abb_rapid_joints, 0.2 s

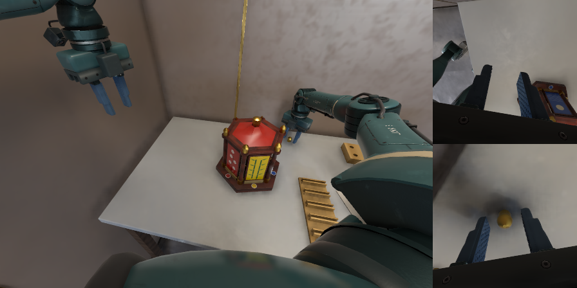R joints 74 59 -96 36 -78 72 -127, 470 -622 21, -1 0 -100, -97 -22 1, 42. L joints 116 4 -101 59 116 -96 86, 520 4 331, 0 1 -100, 53 -85 -1, 34. Torso joints 374. Base. Head -28 43. Camera 103 -39 528, 65 -34 -68, -46 -89 0
T_ROB_R: MoveAbsJ [74.2,59.0,-96.5,35.8,-78.4,72.2,-127.4], vmax, fine, tool0;
T_ROB_R: g_MoveTo 42.5;
T_ROB_L: MoveAbsJ [115.8,4.2,-101.1,59.5,116.2,-96.2,86.2], vmax, fine, tool0;
T_ROB_L: g_MoveTo 34.4;
Set_torso [373.7];
Set_base [0.0,0.0,0.0];
Set_head [-27.6,42.5];

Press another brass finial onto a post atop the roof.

T_ROB_R: g_MoveTo 2.5;
Set_base [-0.1,0.0,0.0];
